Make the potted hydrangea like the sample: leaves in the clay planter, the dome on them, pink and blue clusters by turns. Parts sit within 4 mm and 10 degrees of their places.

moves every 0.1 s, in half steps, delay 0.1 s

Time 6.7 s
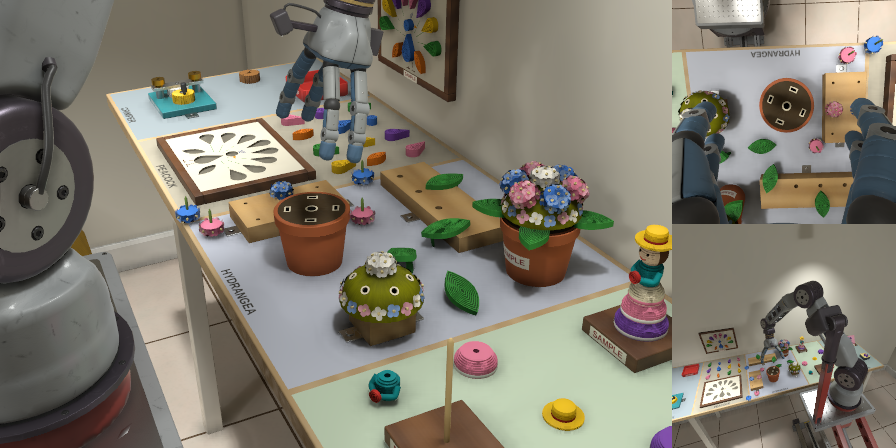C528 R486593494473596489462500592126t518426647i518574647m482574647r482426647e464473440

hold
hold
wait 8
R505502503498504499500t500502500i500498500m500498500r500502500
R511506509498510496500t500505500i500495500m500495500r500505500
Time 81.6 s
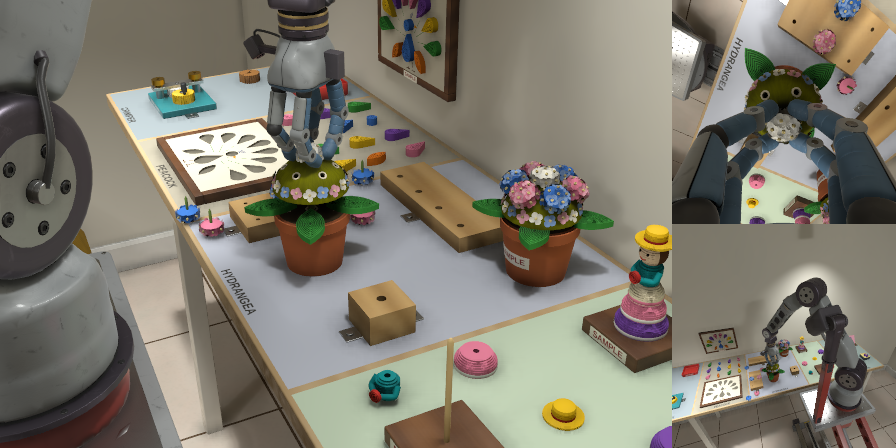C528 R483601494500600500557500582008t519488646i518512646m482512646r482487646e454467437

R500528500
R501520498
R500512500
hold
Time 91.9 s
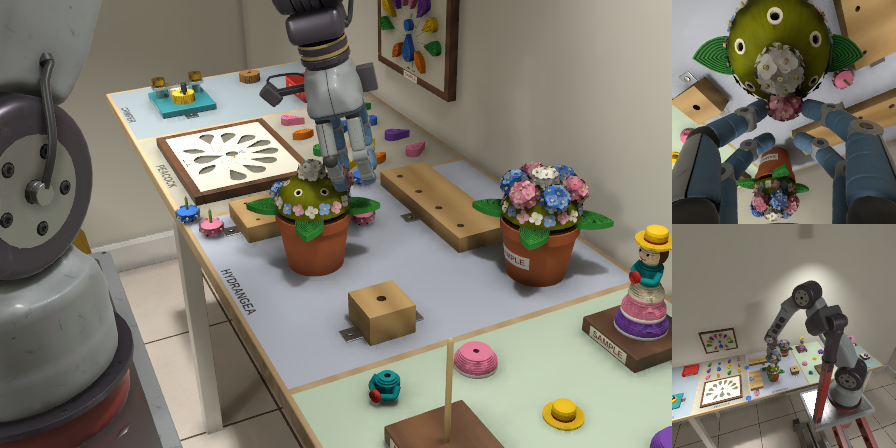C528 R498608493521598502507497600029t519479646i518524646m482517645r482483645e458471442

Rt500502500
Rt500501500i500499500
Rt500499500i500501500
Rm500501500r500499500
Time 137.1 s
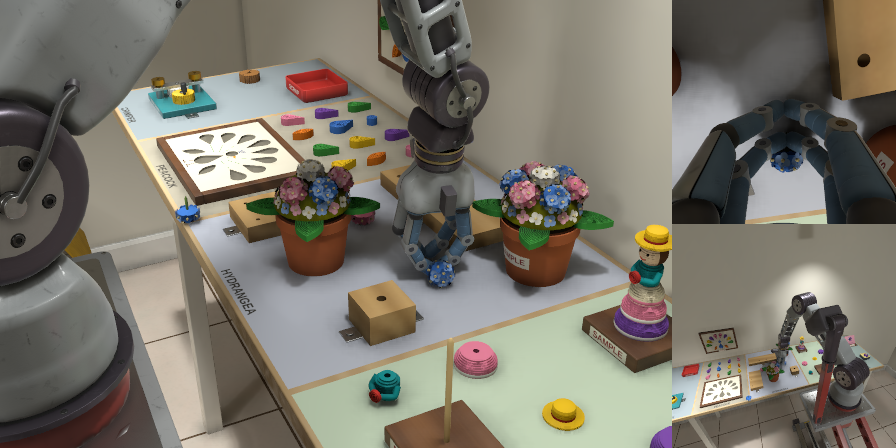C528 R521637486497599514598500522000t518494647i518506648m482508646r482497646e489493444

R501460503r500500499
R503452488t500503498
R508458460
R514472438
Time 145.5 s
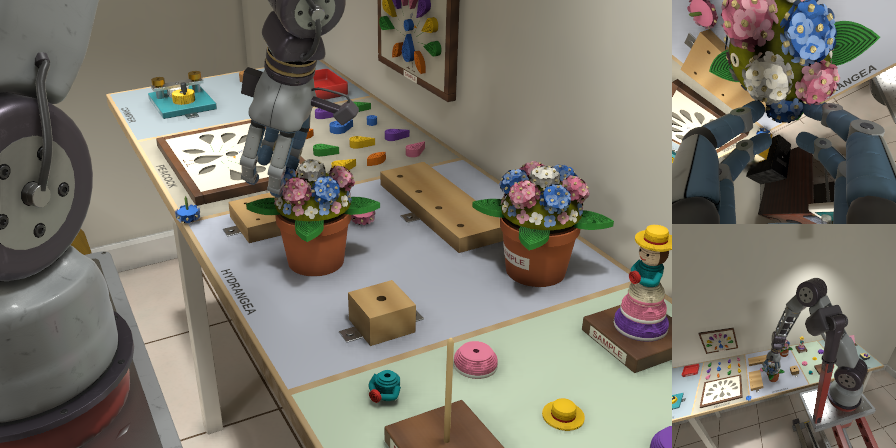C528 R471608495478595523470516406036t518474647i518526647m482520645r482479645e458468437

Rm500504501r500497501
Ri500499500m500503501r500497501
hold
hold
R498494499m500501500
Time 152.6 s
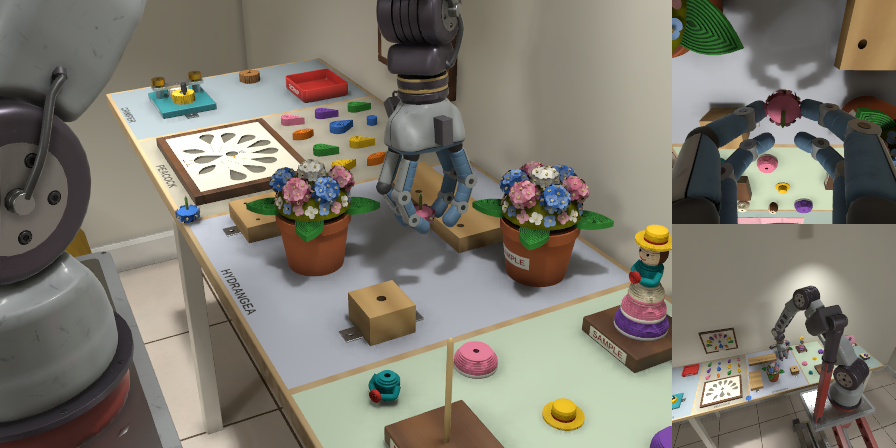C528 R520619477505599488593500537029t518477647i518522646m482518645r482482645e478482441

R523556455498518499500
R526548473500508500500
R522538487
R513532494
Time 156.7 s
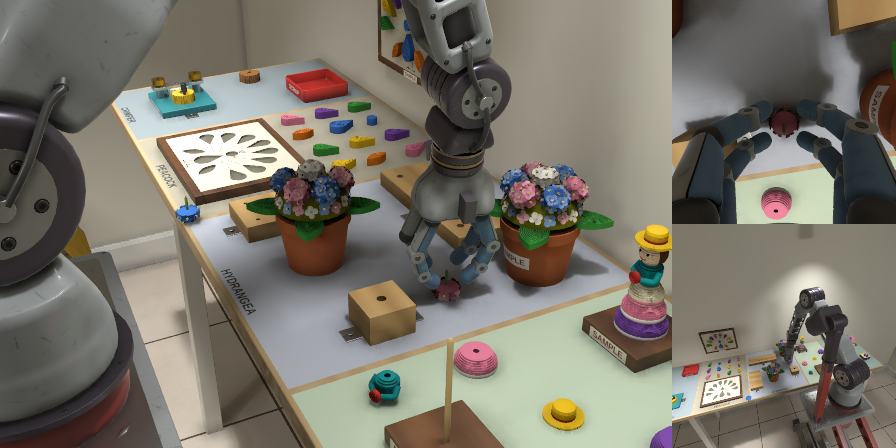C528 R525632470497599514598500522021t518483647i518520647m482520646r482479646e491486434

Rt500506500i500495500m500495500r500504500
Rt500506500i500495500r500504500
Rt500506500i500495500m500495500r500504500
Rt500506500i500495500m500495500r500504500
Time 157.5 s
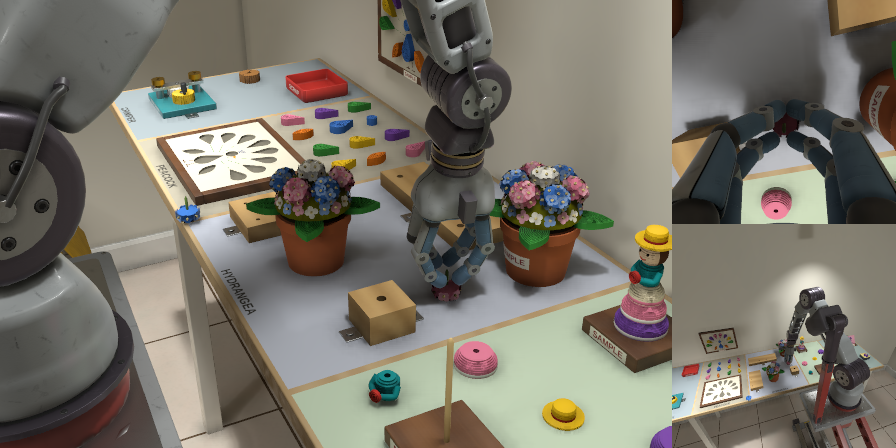C528 R525632470497599514598500522000t518495647i518509647m482509647r482488646e491486434

R498498511m500495500r500504500
R496498518r500505500
R496500526r500505500
R496502530t500504498i500495498m500497499r500502499
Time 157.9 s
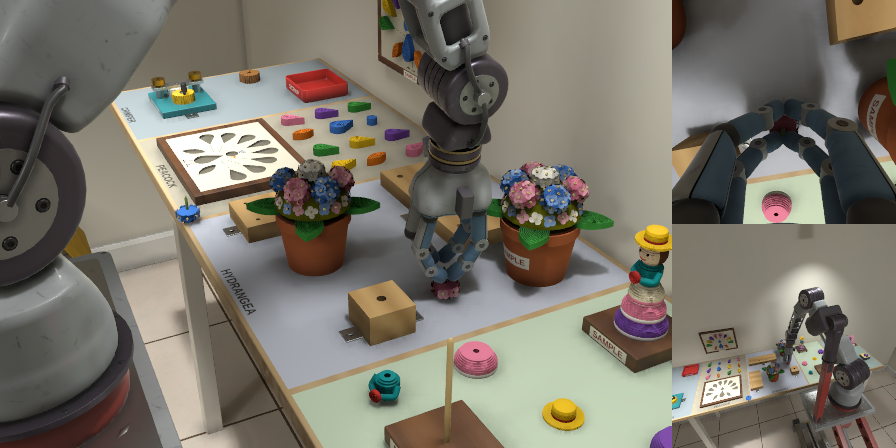C528 R524631473497599514598500522000t518494648i518507648m482505647r482492647e490487435

R493504531i500493497m500496498r500502498
R492506533m500497498r500501498
R493510531t500506498i500491497m500497498r500502499
R493516526t500505498i500492497r500502499
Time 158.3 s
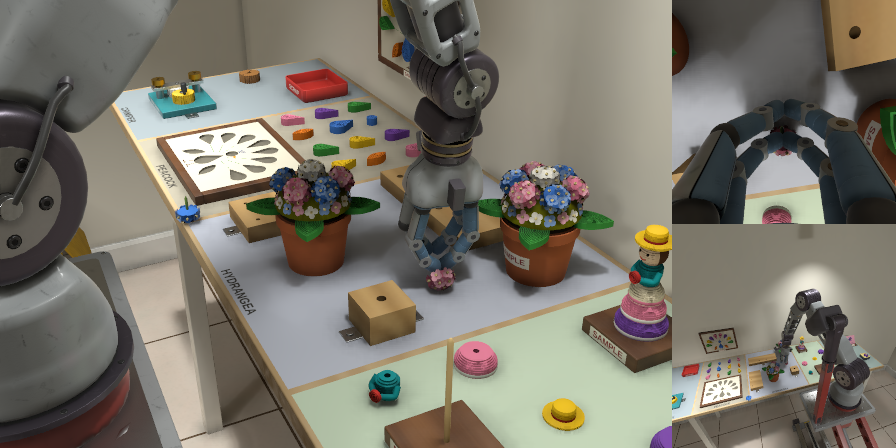C528 R523632480497599513598500522000t518494647i518507648m482504646r482493646e489488439

R494520525
R496520521i500493497m500498499r500502499
R496518514
R498508508t500504497m500497498
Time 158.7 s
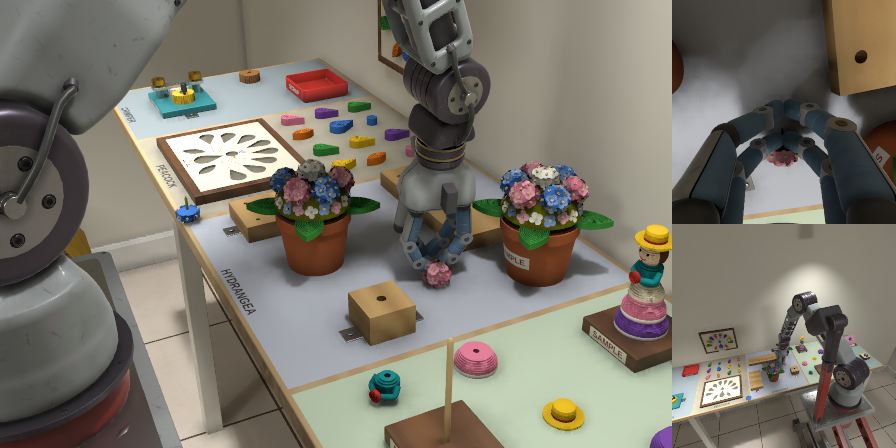C528 R521637485497599513598500522000t518494647i518506648m482505646r482492646e489492444

R499494506t500505497
R500476504t500504498m500499499r500501499
R501460503i500494497
R505454484t500504498r500501499
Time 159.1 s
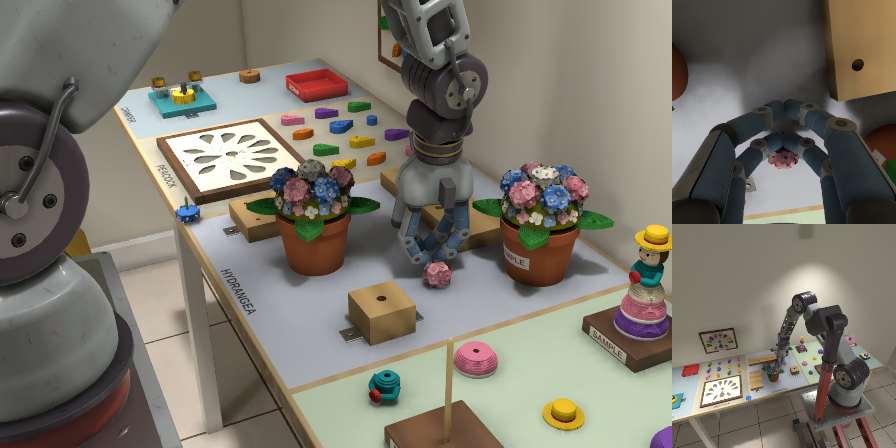C528 R521634486497599514598500522000t518494647i518506648m482504646r482492646e488492444

R510460457
R514472436
R517488426t500504498i500495497
R516498432t500503498
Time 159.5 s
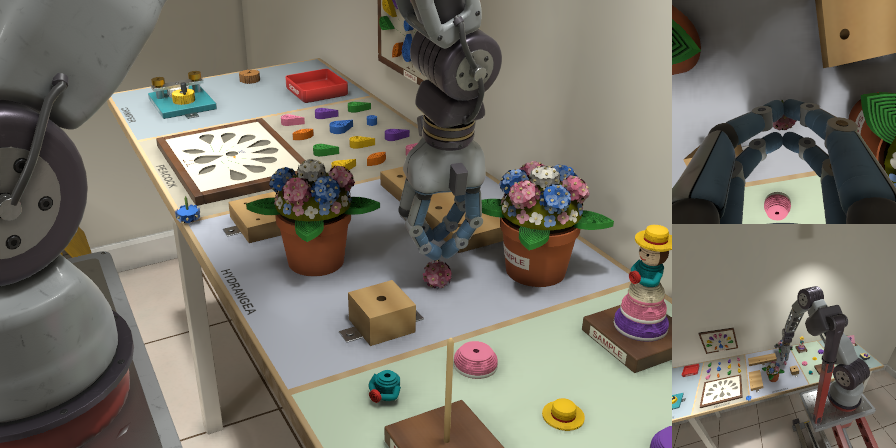C528 R524626476497599514598500522000t518494647i518506647m482505646r482491646e487484437

R512500446
R506500466500500500500r500503499
hold
hold
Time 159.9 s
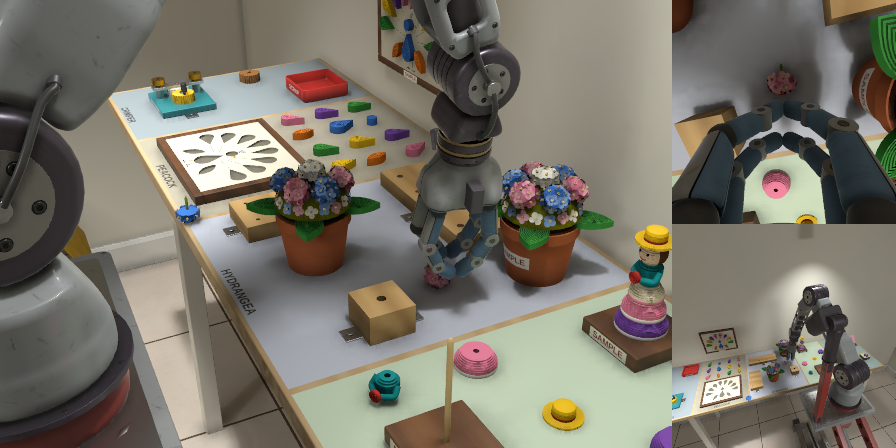C528 R526626466497599514598500522000t518494646i518506646m482505646r482491646e489482430

R500500500m500497499
Ri500496498
R499502502t500500499i500498499m500500499r500501500
R500502504t500490500i500509500m500511501r500491501
R499504506t500479500i500521501m500522501r500481501
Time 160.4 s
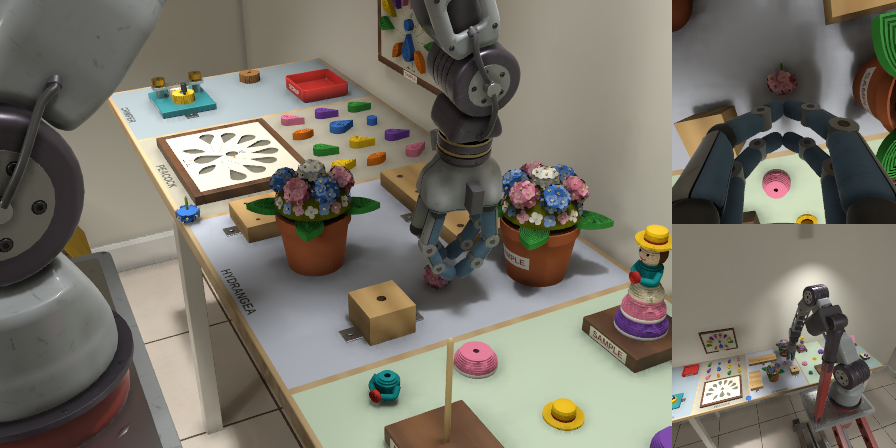C528 R526626467497599514598500522000t518493646i518506646m482505645r482491646e489482430

R497508510t500477500i500524500m500524501r500479500
R497510512t500485500i500518500r500485500
R497512512500498500500i500508500m500508500r500493500
R498512511t500499500
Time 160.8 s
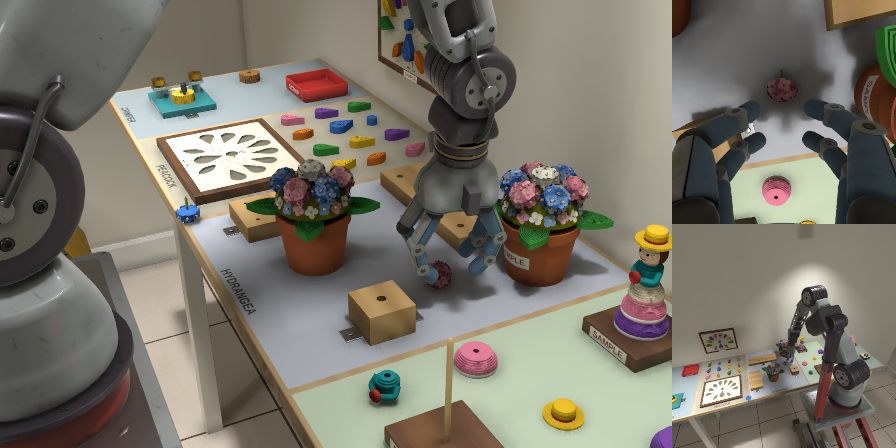C528 R525628469497599514598500522043t518470646i518529647m482528647r482471646e490483432

R498514511502498501500t500501500
R498514508
R497516505i500499500r500501500
R498520503
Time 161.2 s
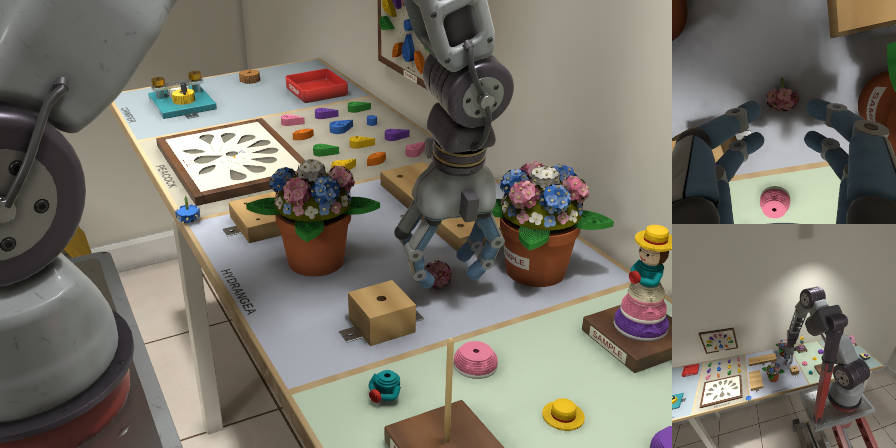C528 R525631471496599514597500523043t518470646i518530647m482529647r482470647e491486434

R501526503t500501500m500499500
R501526503
R499522502500498500500
R499514502
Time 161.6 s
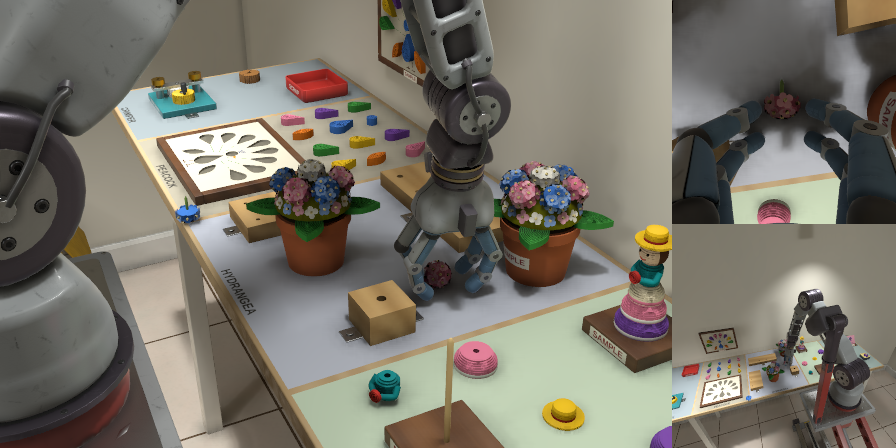C528 R524636471496599514597500524042t518471646i518529647m482529647r482471647e493490436

R500506500
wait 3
Rt500503500i500496499m500497500r500503500
Rt500504500i500494499m500495500r500505500
Rt500504500i500494500
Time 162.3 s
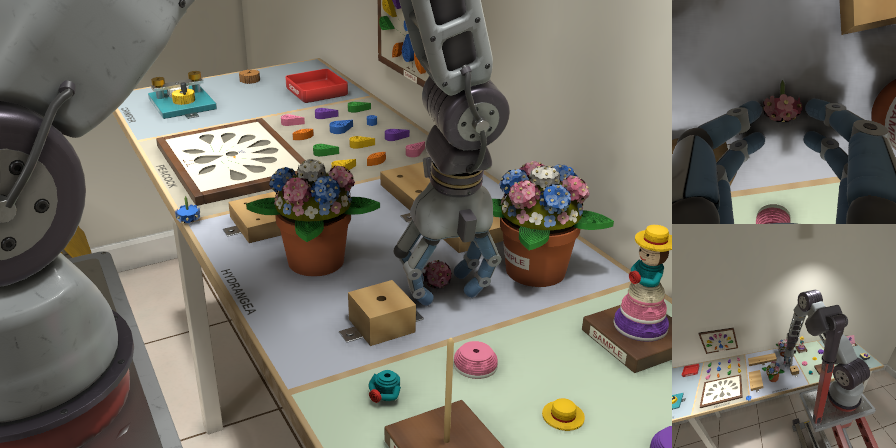C528 R524638471496599514597500524041t518472646i518529647m482528647r482472647e494491436

Rt500504500i500495500m500495500r500505500
Rt500501500i500499500m500499500r500501500
Rt500503500i500495499m500495499r500505499
R500498500t500503499
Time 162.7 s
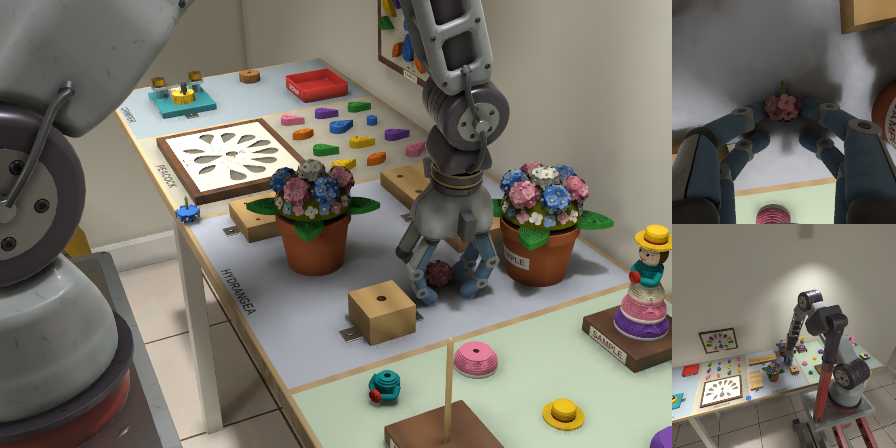C528 R524638471496599514597500524031t518476646i518523647m482523646r482477646e494491436

R500494500t500504499m500495499r500505499
R493482503i500495499
R483466508
R471444513502490497500m500498500
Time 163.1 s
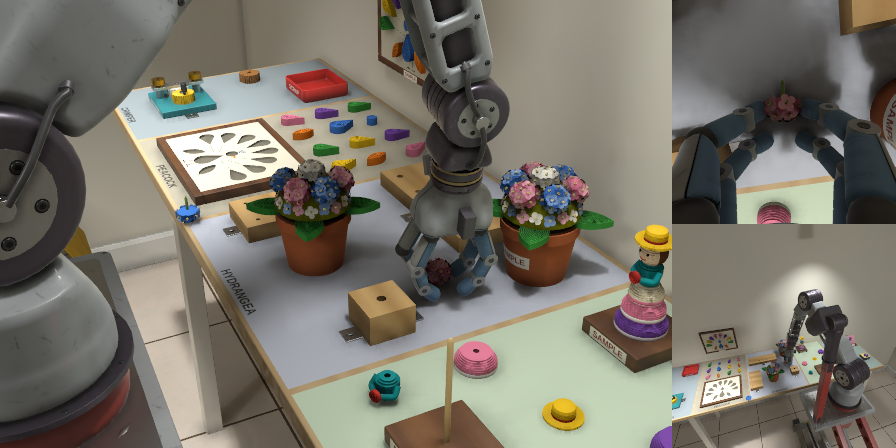C528 R524636471496599514597500524029t518477646i518522646m482519646r482481646e493490436

R466424514502472492500r500501500
R466410517506454487500
R471408517506438483500
R475412518505426477500
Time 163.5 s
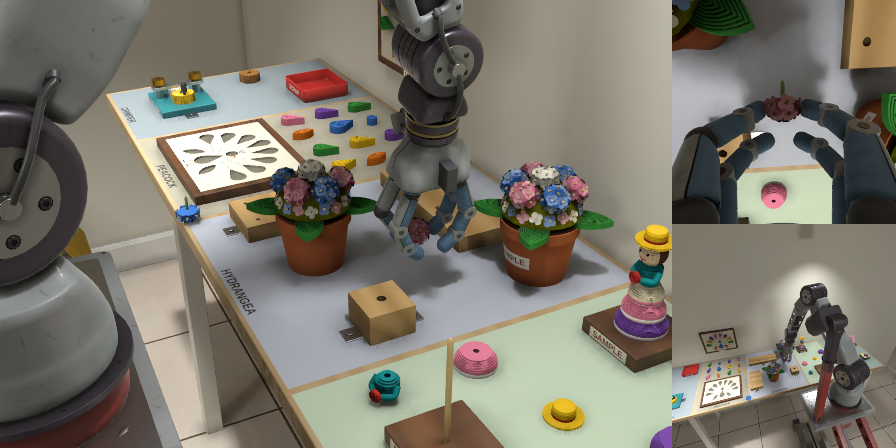C528 R517620475499599516590494542029t518477646i518522647m482517645r482482645e481477432

R475420522503422476500
R472426523503422476500
R469432523502420473500
R467436527501420472500
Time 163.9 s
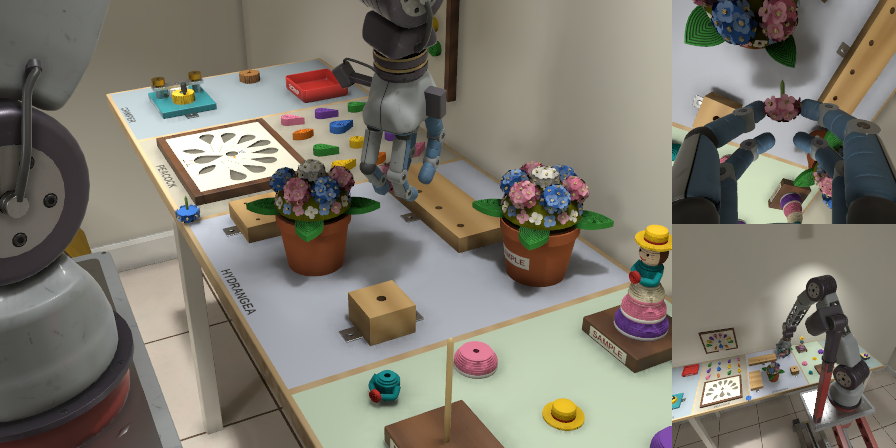C528 R512602479506598521551479583029t518477646i518522647m482517645r482482645e467466425

R464442532499420471500
R460448534495420469500
R458454538494420468500
R453464542494422468500
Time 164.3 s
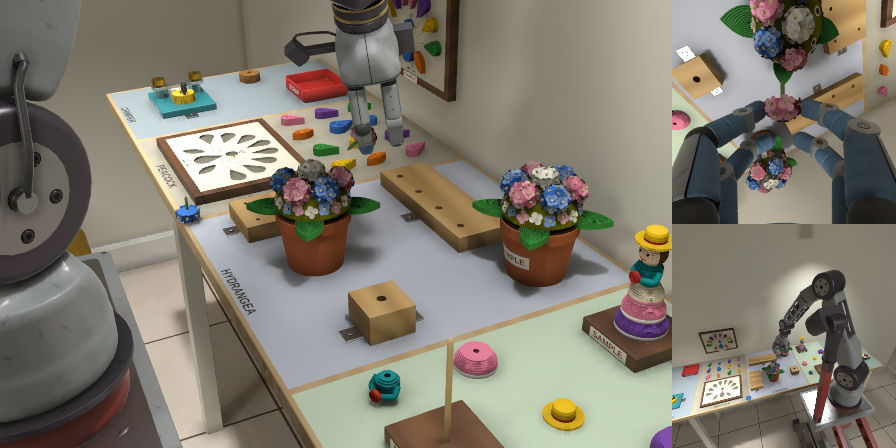C528 R504589486514596526489476596029t518477646i518522647m482517645r482482645e456459420

R448472543492422467500
R443482547490422466500
R442494549490424466500
R442510549489428468500
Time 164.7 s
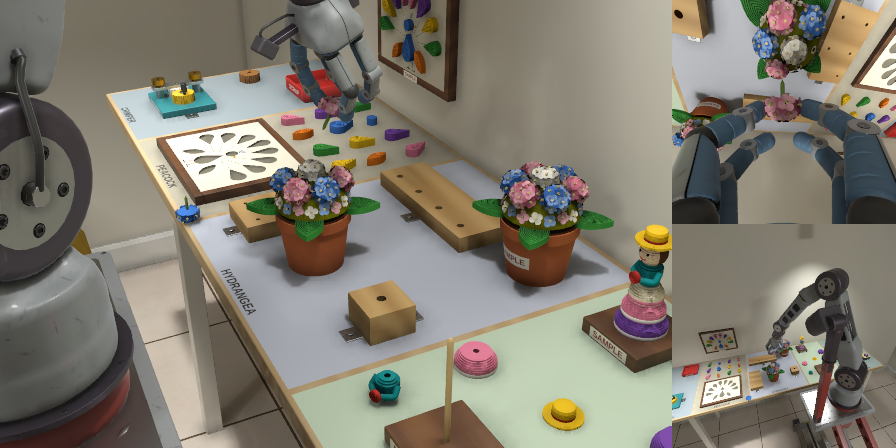C528 R493583496522593530432492573029t518477646i518522647m482517645r482482645e447457419

R446526547488434467500
R451536543488442469500
R460544534490450475500
R471548524490458478500
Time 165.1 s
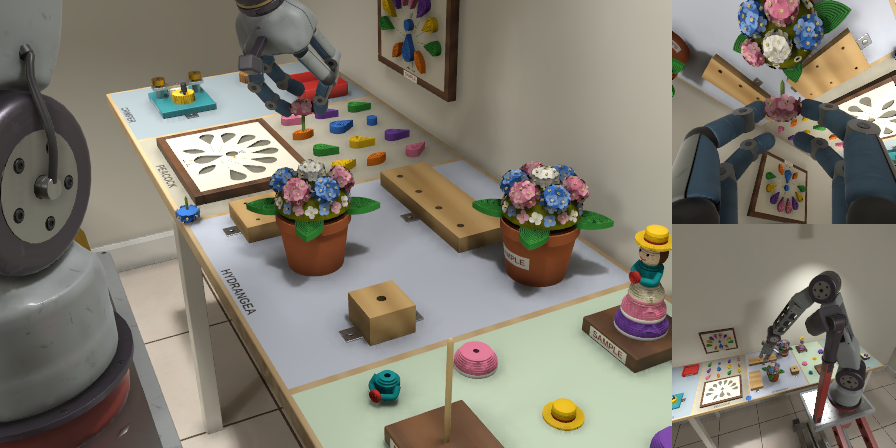C528 R481587506528590534407517531029t518477646i518522647m482517645r482482645e443459427

R477548519493466481500
R483540513494474487500
R490530508496484491500
hold
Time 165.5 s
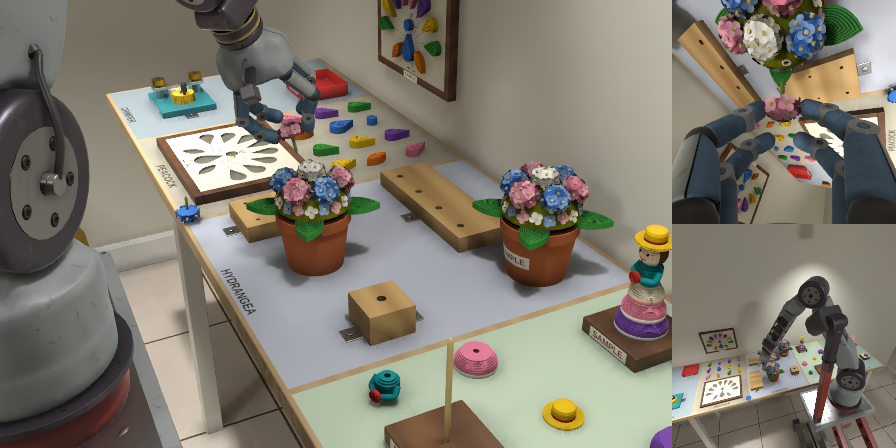C528 R476597510531588536405531505029t518477646i518522647m482517645r482482645e442464437

hold
hold
hold
hold
R501506498
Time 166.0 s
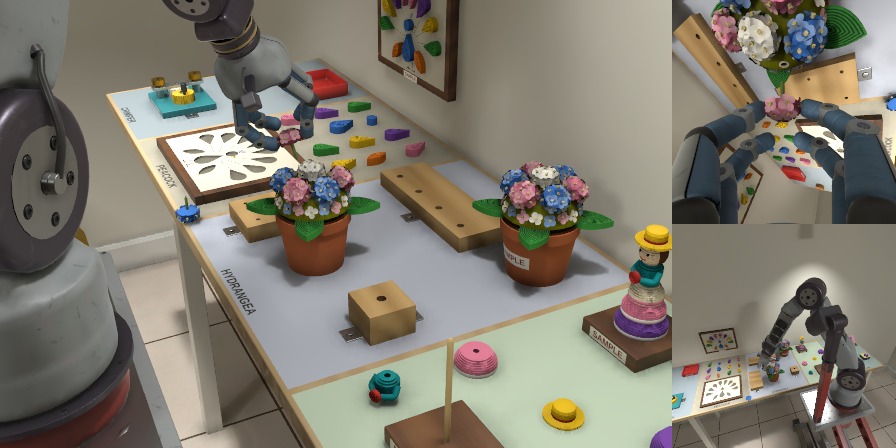C528 R475599511532587537406533502029t518477646i518522647m482517645r482482645e442465438

R502512497499502502500
R504516493
R506518490500502500500
R507524485
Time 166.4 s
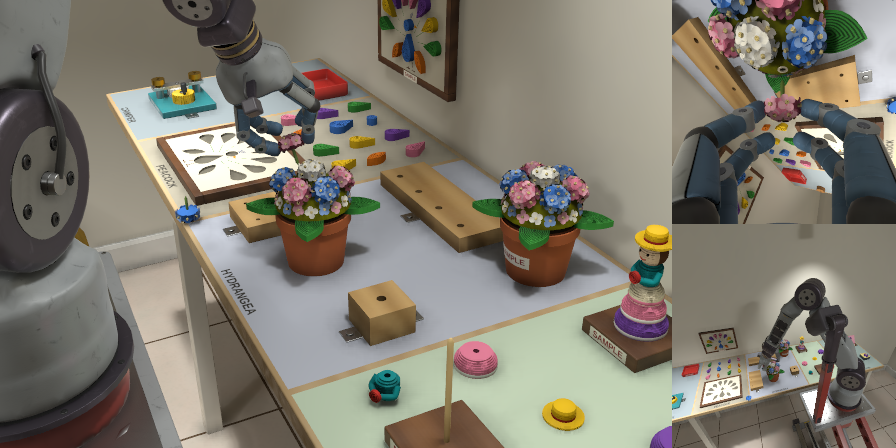C528 R476601510532588536406533503029t518477646i518522647m482517645r482482645e443466440

R508528484
R508524486
R506516490
R504510493
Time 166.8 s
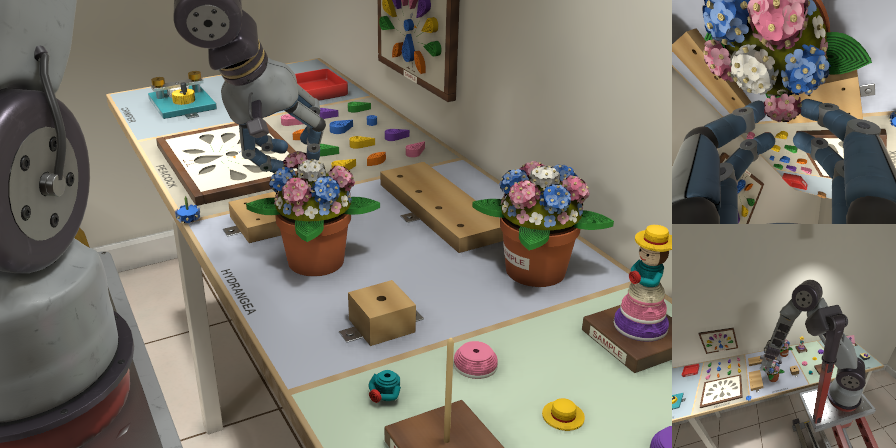C528 R478606507532588536406533503029t518477646i518522647m482517645r482482645e445468442

hold
hold
hold
Rt500502500i500498500
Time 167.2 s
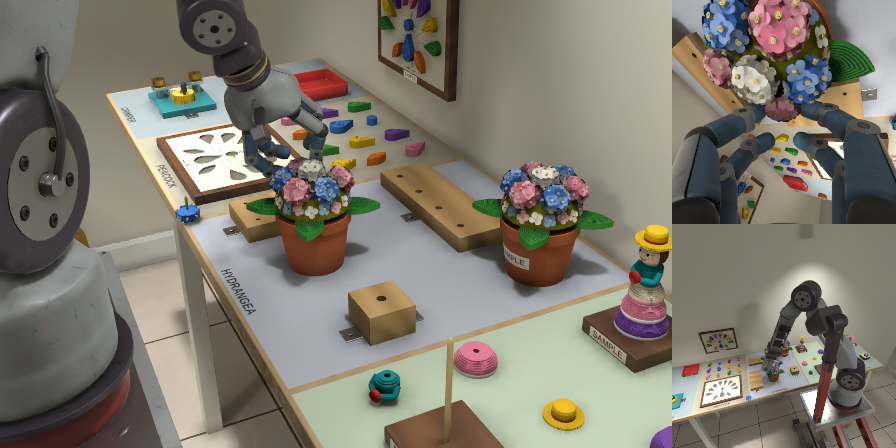C528 R478608506532588536406533503029t518477646i518522647m482517645r482482645e445468443

Rt500501500i500499500
Rt500499500i500501500m500501500r500499500
hold
Rt500498500i500501500m500502500r500498500
Ri500501500m500502500r500498500
Rt500498500i500502500m500502500r500498500
Rt500499500m500505501r500495501
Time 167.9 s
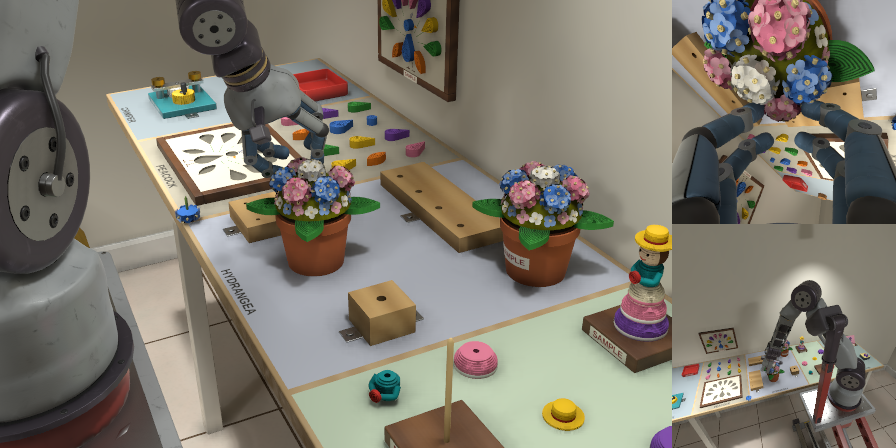C528 R478608506532588536406533503033t518475647i518524647m482519646r482481645e445468443

Rm500506501r500495501
Rt500501500
Rr500497500
hold
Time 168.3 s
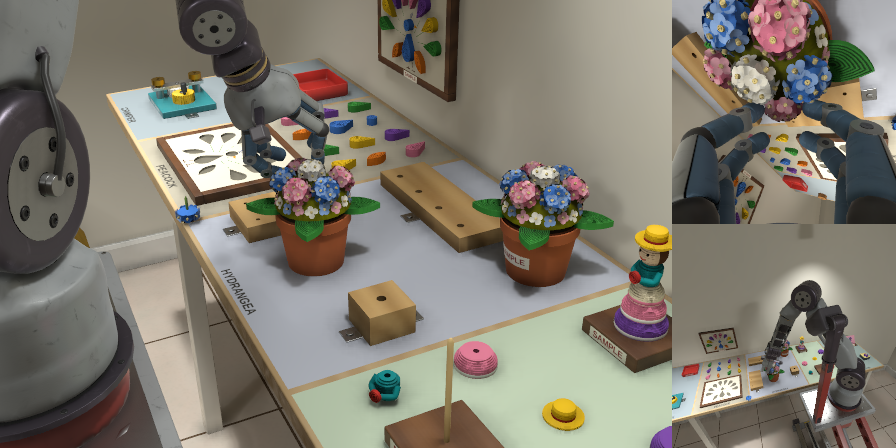C528 R478608506532588536406533503035t518474647i518526647m482524646r482476646e445468443

R497496501m500501500r500499500
R496488500
R493478500
R489466503
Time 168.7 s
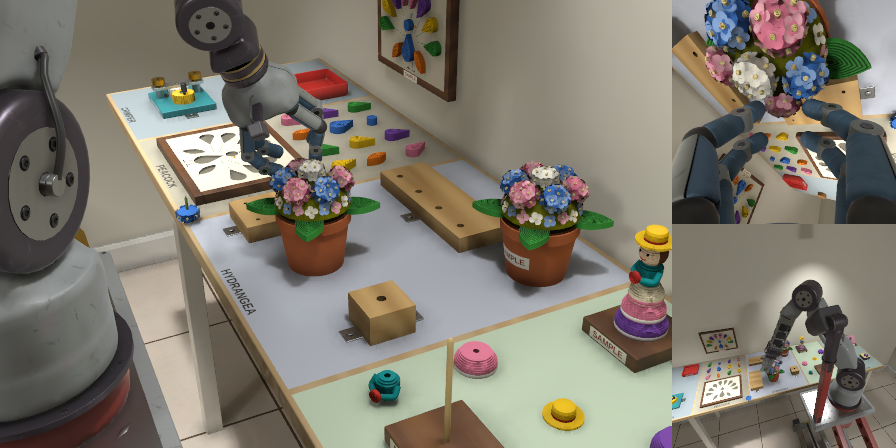C528 R477606506532588536406533503035t518475647i518526647m482525646r482475646e445468442

R488464504
R491474504
R495486501
hold
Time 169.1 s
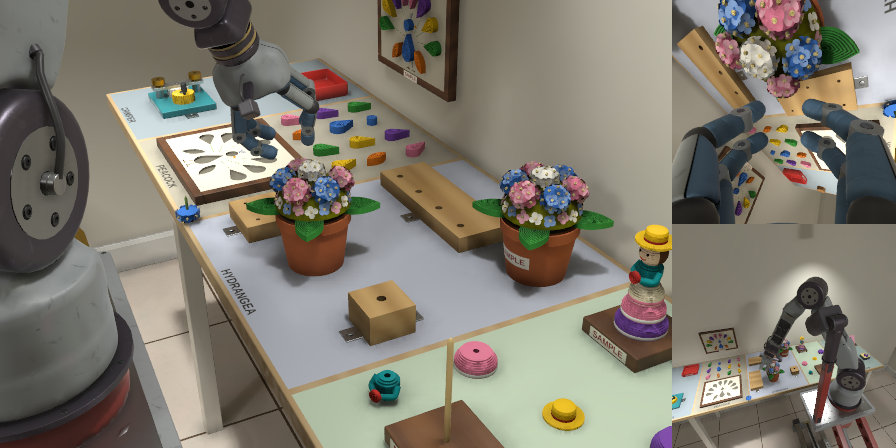C528 R475600507532588536406533503035t518475647i518526647m482525646r482475646e442464437

hold
hold
R488504509496498500500t500503500i500496500m500497500r500503500
R473510517491494499500t500505500i500494500m500495500r500504500
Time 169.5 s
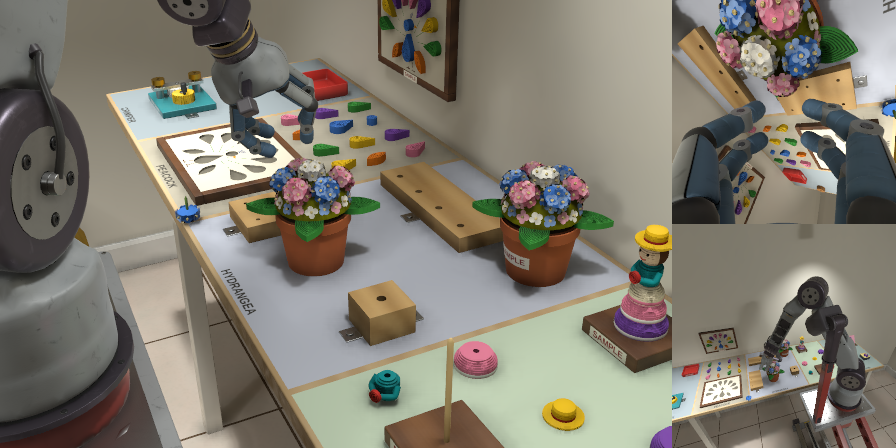C528 R475599507532588536406533503035t518475647i518526647m482525646r482475646e442464436

R461516525485490498500r500504500
R456520527478486498500t500505500i500494500m500495500r500504500
R452522529475484499500t500505500i500494500m500495500r500504500
R447526533471482498500t500505500i500494500m500495500r500504500
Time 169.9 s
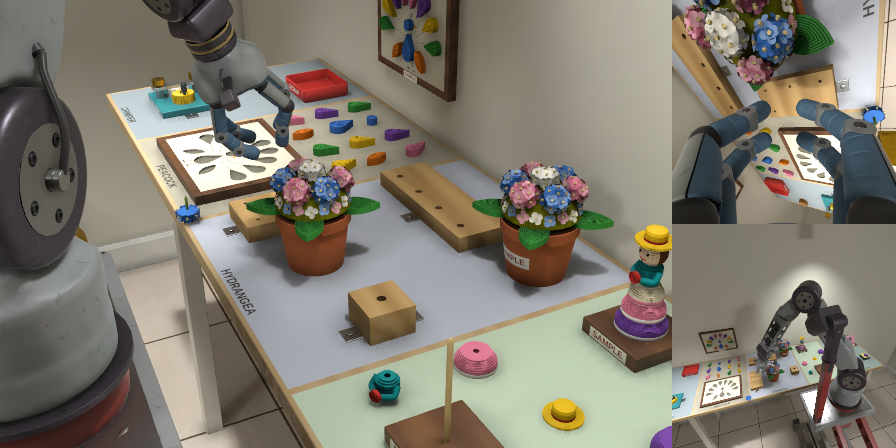C528 R466603512531591527406534491022t518481646i518519647m482520646r482479646e438467442

R438532540462474500500t500505500i500494499m500495500r500504500
R431538544454468502500t500505500i500494499m500495500r500504500
R421544548450464505500t500505500i500494500m500495500r500504500
R414550553446462507500t500505500m500495500r500504500
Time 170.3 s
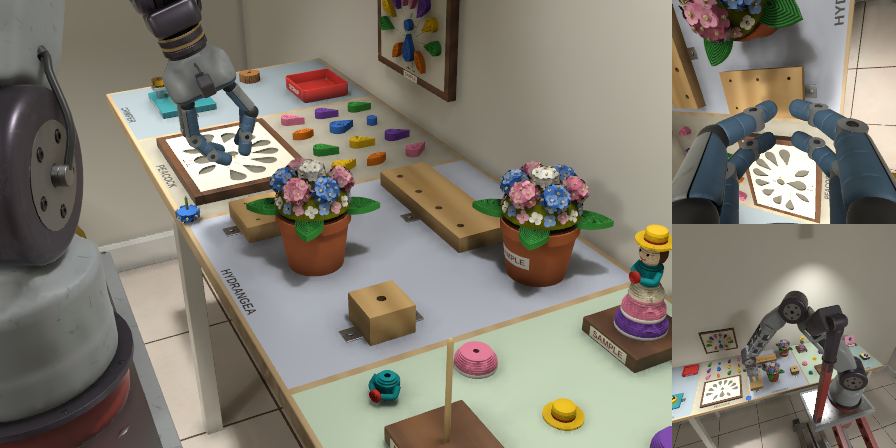C528 R452610521528596504411527463009t518487646i518512646m482514647r482484646e432476455

R414550553451464512500t500505500i500496500m500495500r500504500
R419546549458470512500t500505500i500495500m500495500r500504500
R440534536473480509500t500505500i500495500m500495500r500504500
R462522524485490505500m500495500r500504500
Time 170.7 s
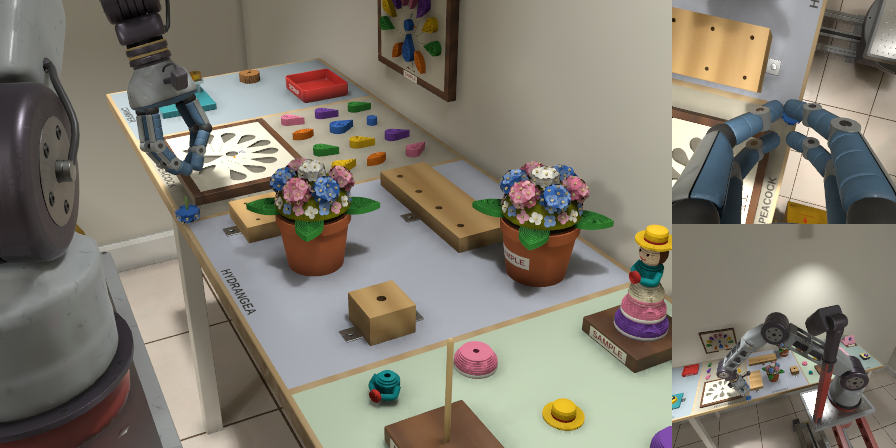C528 R434621531523595477422504437000t518493647i518507647m482509647r482488646e424496473

R484508511r500504500
R495504504500498500500r500505500
Rr500505500
Rt500504498i500493497m500495498r500503498
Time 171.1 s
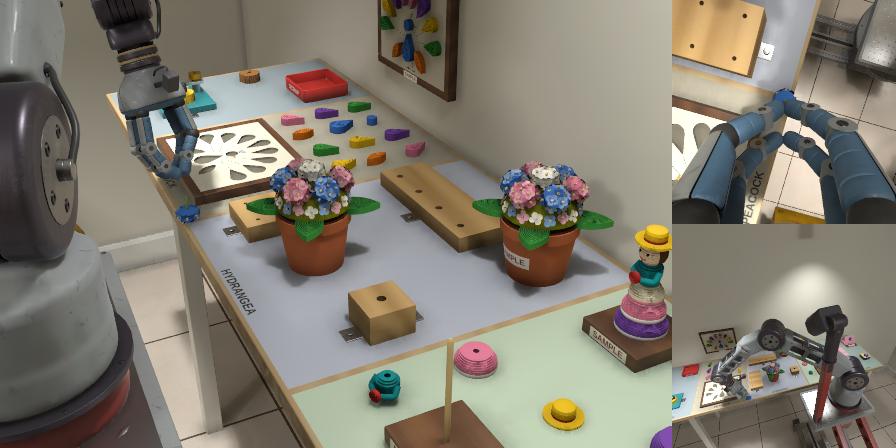C528 R431623533522594474424500435000t518494647i518507648m482506647r482492647e421503477

Rt500505498i500492497m500493498r500504498
Rm500493497
Rt500505498i500492497r500505498
R502500501r500505498
hold
Ri500493497
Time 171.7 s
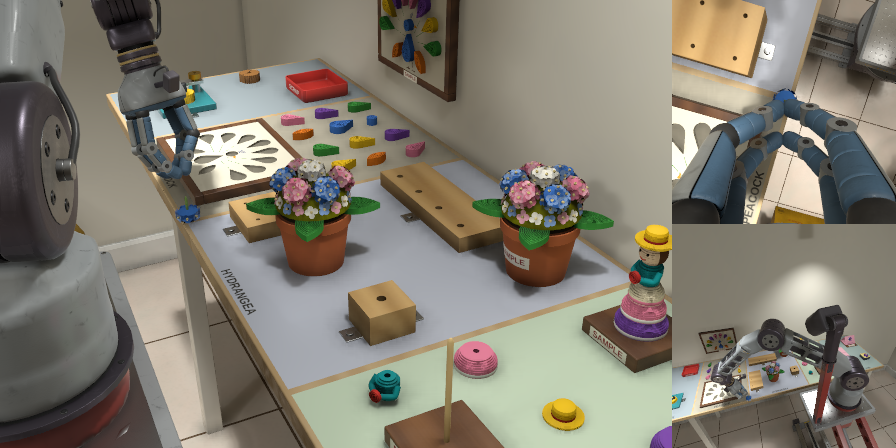C528 R431622533523594474424500435000t518494647i518506648m482504647r482492647e421503476

hold
Rt500504498i500494497
Rm500495498
Rr500504498
hold
R503502495
R507508488
R510514483m500496497
R515520479t500503498i500495497
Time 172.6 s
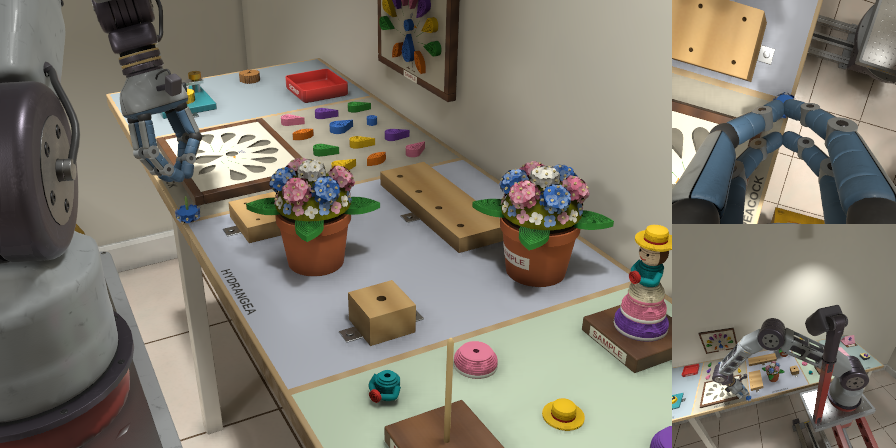C528 R432624531523594474424500435000t518494647i518506647m482504647r482492647e422502476

R516524477
R512530484m500496498
R510526487
R515516483
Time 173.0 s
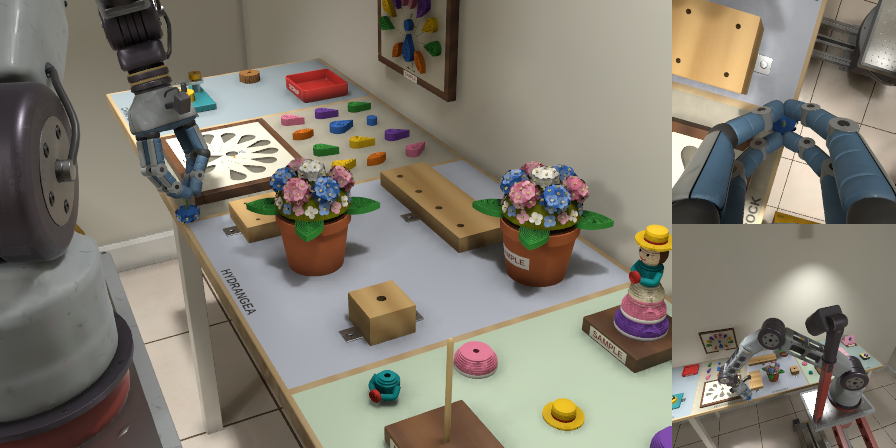C528 R435629527522594474424500435000t518494646i518506647m482505646r482492646e423503477

R518504478i500495498
R519500476t500503498
R519502476r500502499
R521504478m500498499
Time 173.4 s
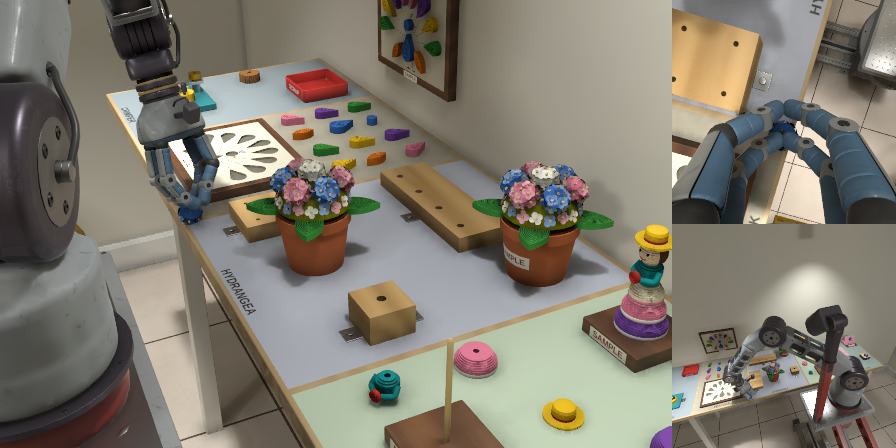C528 R439631522522594474424500435000t518494646i518506647m482504646r482493646e425501476

R521506478r500502499
R518510478t500502499i500496498m500499499r500501499
R517516480m500499499
R516520482
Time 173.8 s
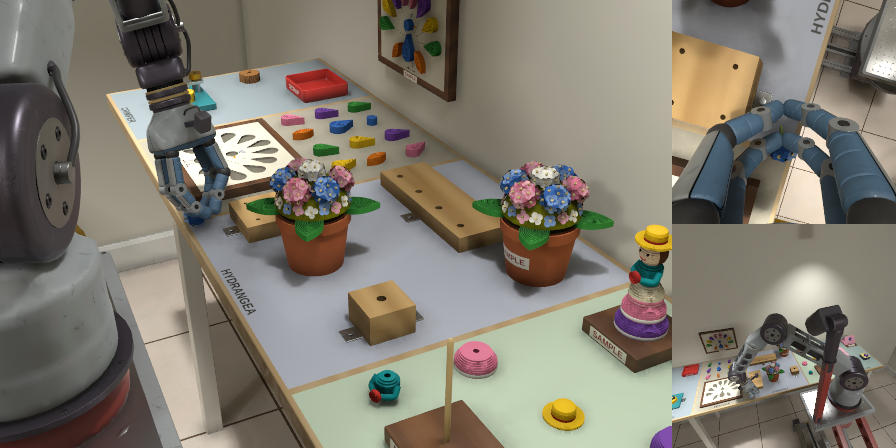C528 R443632517522594474424500435000t518493646i518506646m482504645r482492646e428499475

R514520485
R509516489r500502499
R506506494m500500499r500500499
R503494495r500499499
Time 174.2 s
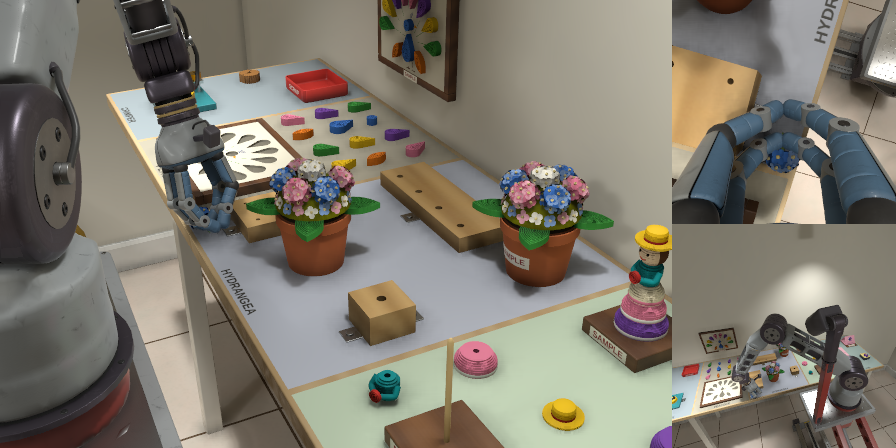C528 R446636515522594474424500435000t518493646i518506646m482503645r482493645e430501475

R502478497m500501499
R503462499501500503500
R493454512506500506500
R474458531513500510500m500499500
